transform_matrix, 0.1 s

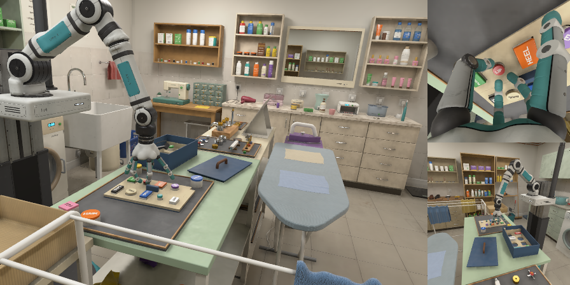R 533 64 46, 0 0 -100, 13 -99 0, 36, tips 0 -26 147, 99 -32 140, 15 20 147, -15 21 146, -96 -31 142. Base. Camera 1086 -906 519, -27 92 -27, 95 30 7
matrix: 0.991 0.133 0.003 0.533 0.133 -0.991 0.000 0.064 0.003 0.000 -1.000 0.046; gripper: 0.036; thumb: 0.000 -0.026 0.147; index: 0.099 -0.032 0.140; middle: 0.015 0.020 0.147; ring: -0.015 0.021 0.146; little: -0.096 -0.031 0.142
base: 0.000 0.000 0.000

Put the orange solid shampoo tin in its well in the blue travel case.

matrix: 0.995 0.099 0.002 0.531 0.099 -0.995 -0.001 0.039 0.002 0.001 -1.000 0.070; gripper: 0.056; thumb: 0.000 -0.037 0.147; index: 0.109 -0.035 0.133; middle: 0.022 0.030 0.147; ring: -0.022 0.031 0.146; little: -0.109 -0.035 0.133
